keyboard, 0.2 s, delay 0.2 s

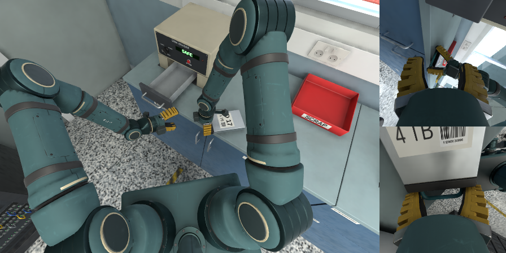R 72 707 402, 0 100 1, 19 1 -98, 69. L -70 647 399, 83 31 46, 19 -94 30, 63. Camera 720, 0 87 48, 100 0 0

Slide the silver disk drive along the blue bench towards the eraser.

R> d1 s11 q4 z14 L> d10 f6 s1 i2 e2 j2 x3
